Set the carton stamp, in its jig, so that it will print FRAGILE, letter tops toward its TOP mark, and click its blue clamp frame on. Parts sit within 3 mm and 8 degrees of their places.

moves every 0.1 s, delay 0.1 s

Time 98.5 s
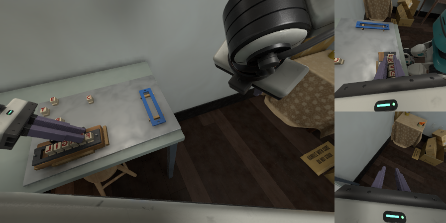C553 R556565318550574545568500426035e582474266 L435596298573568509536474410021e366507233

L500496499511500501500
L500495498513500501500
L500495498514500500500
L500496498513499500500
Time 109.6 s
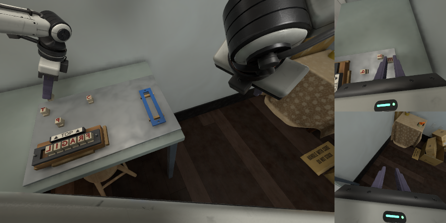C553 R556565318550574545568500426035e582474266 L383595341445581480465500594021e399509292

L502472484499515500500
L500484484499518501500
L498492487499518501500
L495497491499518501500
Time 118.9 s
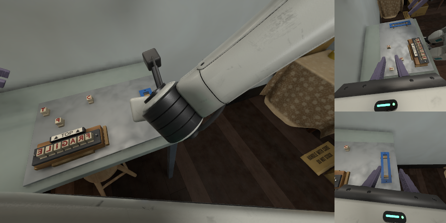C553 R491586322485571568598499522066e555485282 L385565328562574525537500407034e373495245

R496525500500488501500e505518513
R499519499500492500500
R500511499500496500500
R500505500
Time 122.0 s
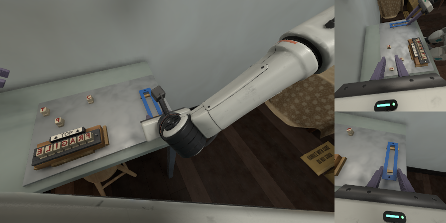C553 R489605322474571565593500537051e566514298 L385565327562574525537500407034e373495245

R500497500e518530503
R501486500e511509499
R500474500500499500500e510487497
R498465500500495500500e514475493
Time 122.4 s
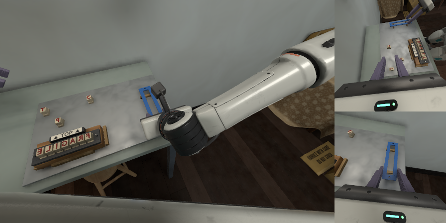C553 R490600322474571565593500537051e573525299 L385565327562574525537500407034e373495245

R495462499500490500500e518472490
R490469495500485500500e519477489
R483478492500482500500
R478487491500481500500
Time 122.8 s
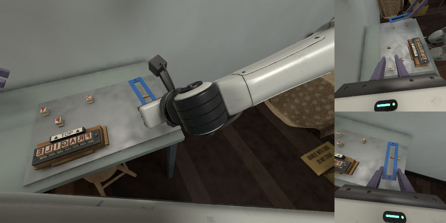C553 R486586321463571560585500553051e580514295 L385565327562574525537500407034e373495245

R476492490500481501500
R475496489500481501500
R475498488500481500500e497496500
R475499488500481500500e494494500
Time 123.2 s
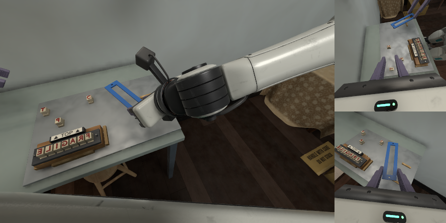C553 R475583316447571546566500575051e582512294 L385565328562574525537500407034e373495245

R475499488500481500500e493495500
R475500488500481501500e490493500
R475500488500481501500e487493501
R476500488500481500500e484492501
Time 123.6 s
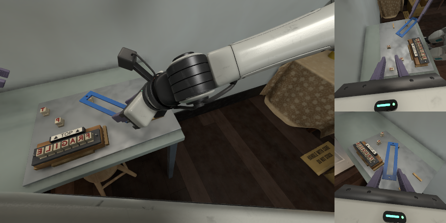C553 R464583311436571529541500591051e579509294 L385565327562574525537500407034e373495245

R475500487500481500500e481492501
R475500488500482500500
R476500489500482500500
R476500488500481500500
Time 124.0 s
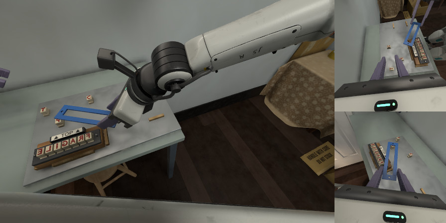C553 R453583306431571510515500599051e571507295 L385565328562574525537500407034e373495245

R476502488500480501500
R476504488501480501500
R478507489501482501500
R481511490500483501500
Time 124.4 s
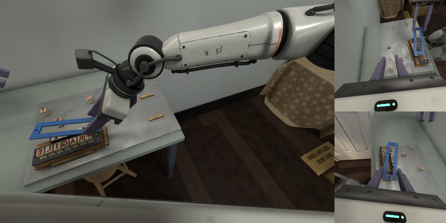C553 R443584301431571489485500599051e564522300 L385565327562574525537500407034e373495245

R486514492500485500500
R491514495501488500500
R495512497501492501500
R498508499
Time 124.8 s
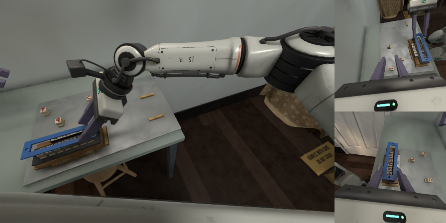C553 R437590298434571475465500594051e556535301 L385565328562574525537500407034e373495245

R500504500
R501502500
hold
hold
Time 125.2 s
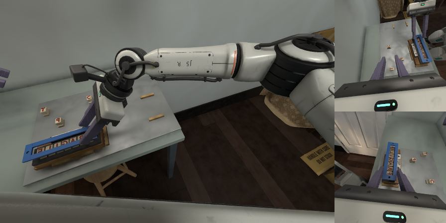C553 R437592297434571474463500593051e555537301 L385565328562574525537500407034e373495245

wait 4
R500503500
R500506500
R500507500
R500506500
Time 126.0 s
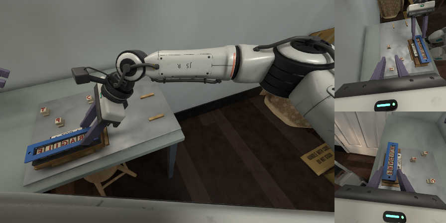C553 R437594297434571474464500593051e555538301 L385565327562574525537500407034e373495245

R500505500
R500505500
R500505500
R500504500
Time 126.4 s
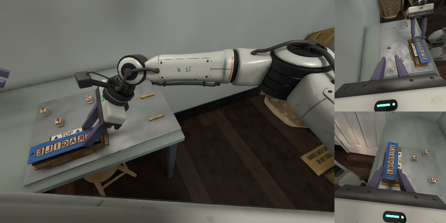C553 R437596297434571474463500593051e555539301 L385565327562574525537500407034e373495245

R499503500
R499503500
hold
hold
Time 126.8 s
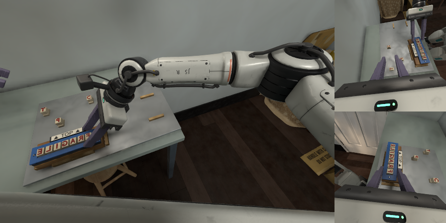C553 R437598297434571474463500593051e554540301 L385565328562574525537500407034e373495245

hold
R500500500500500500510
hold
hold
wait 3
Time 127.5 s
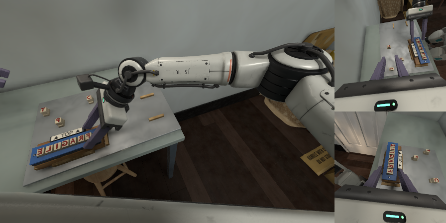C553 R437598297434571474463500593061e554540301 L385565327562574525537500407034e373495245

R500498500
R500493500
R495491498
R487493494
R479496491500499500468
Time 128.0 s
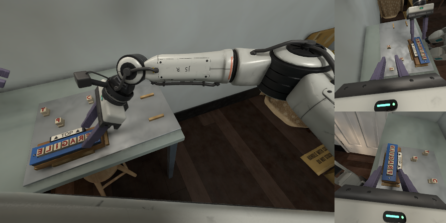C553 R436595297434571474463500593061e554539301 L385565328562574525537500407034e373495245

R473499490
R473501489
R478502490
R485503494
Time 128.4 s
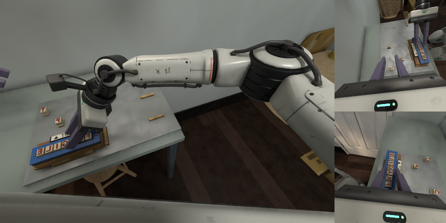C553 R426595293435571473462500593028e544539299 L385565328562574525537500407034e373495245

R492504497500501500500
R497506499
R499507500
R500509500
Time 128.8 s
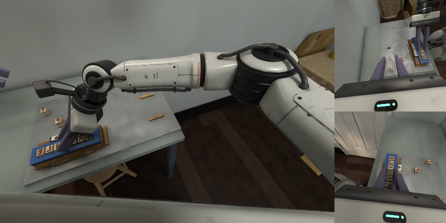C553 R421596291435571474463500593029e539539298 L385565328562574525537500407034e373495245

R500511500
R500514500
R501517500
hold
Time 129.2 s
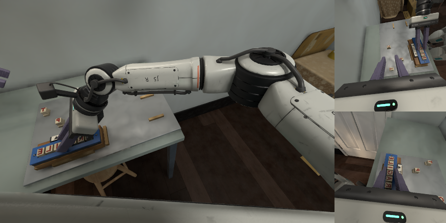C553 R420597291433569474463500593029e539541298 L384565328562574525537500407034e373495245

R503517500
hold
hold
R504512500
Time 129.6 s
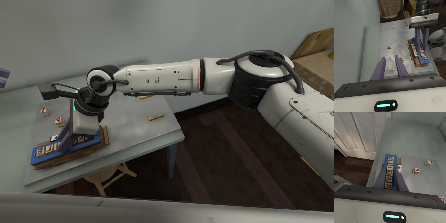C553 R420597291432568474464500593029e539542299 L384565328562574525537500407034e373495246

R504508500
R502503500
R501498500
R502494501
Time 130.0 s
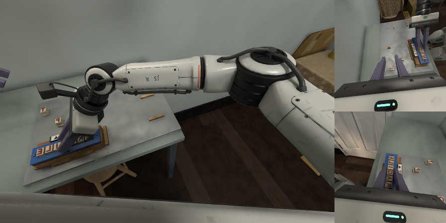C553 R421597291434570474463500593029e540541298 L385565327562574525537500407034e373495245

R505492502500500499531
R513494504
R519497508
R523499510
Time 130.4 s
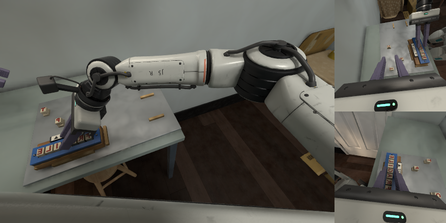C553 R425594292435571474463500593029e542538299 L385565328562574525537500407034e373495245

R525501510
R522502509
R517503507
R511505504
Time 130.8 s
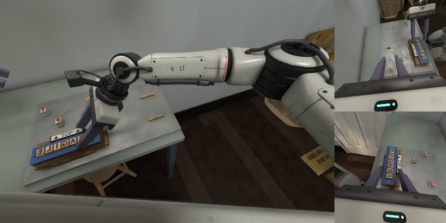C553 R435595297434571474463500593060e552539300 L385565327562574525537500407034e373495245

R505507502
R501507500
R500505500
R500503500
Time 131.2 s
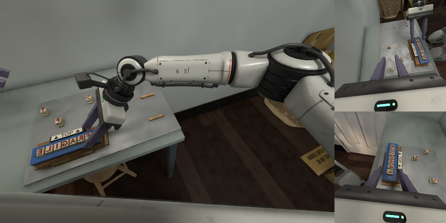C553 R437597297435571474463500593060e554541301 L385565327562574525537500407034e373495245

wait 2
R500500500500500500460
R500500500500500500460
R500500500500500500460
hold
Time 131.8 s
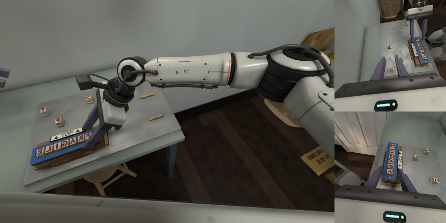C553 R437598297435571474463500593060e554541301 L385565327562574525537500407034e373495245

R500500500500500500490
R500500500500500500490
R500500500500500500490
R500498500
R500497500e501496500
R500496500e502495500
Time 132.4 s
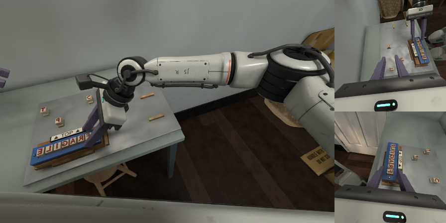C553 R437598297435571474463501593051e554541300 L385565327562574525537500407034e373495245

R500495500500500501500e502497500
Re502500500
hold
hold
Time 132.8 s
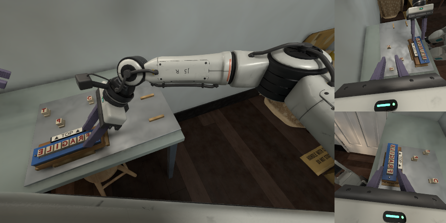C553 R437597297435571474463500593051e554540301 L385566327562574525537500407034e373495245

hold
R500501500
R500502500
R500503500
R500503500501500500513
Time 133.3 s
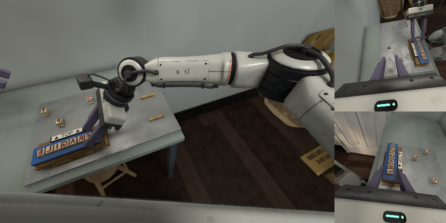C553 R437598297434571474463500593051e554541300 L385566327562574525537500407034e373495245

hold
hold
hold
R500499500
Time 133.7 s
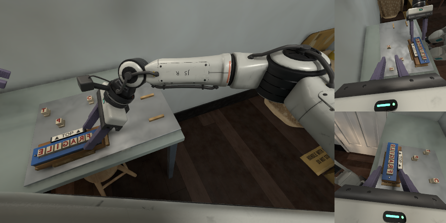C553 R437598297434571474463500593064e554541301 L385566328562574525537500407034e373495245

R500488500
R502475499500500500516
R510464499
R520458499500500500517
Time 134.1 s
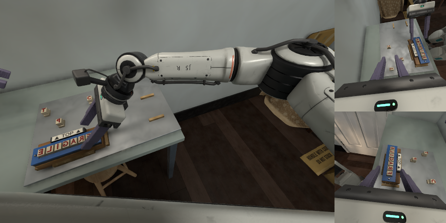C553 R437593297434571474463500593080e555538301 L385566327562574525537500407034e373495245

R529459498
R534463497499499500503
R533469497
R528475497
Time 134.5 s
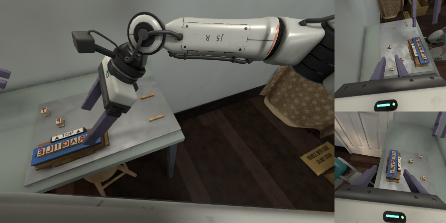C553 R449575296434571474463499593100e567529300 L385566327562574525537500407034e373495245

R521482498
R514487499e512492496
R507494499
R502499500500500499500
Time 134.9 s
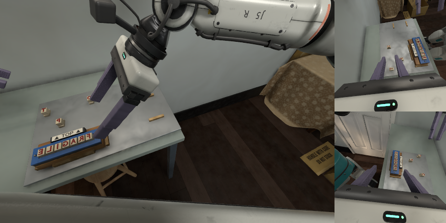C553 R458566295434571474463500593100e576524298 L385566327562574525537500407034e373495245

hold
R500500500
hold
hold
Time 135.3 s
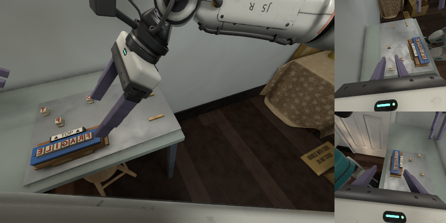C553 R459565295435571474463500593100e576523298 L385565328562574525537500407034e373495245

hold
hold
hold
hold
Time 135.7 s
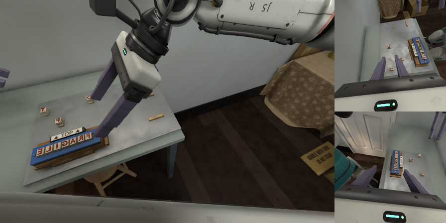C553 R459565295435571474463500593100e576523298 L385565328562574525537500407034e373495245

hold
hold
hold
hold
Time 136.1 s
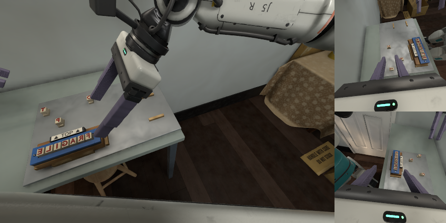C553 R459565295435571474463500593100e576523298 L385565328562574525537500407034e373495245

done
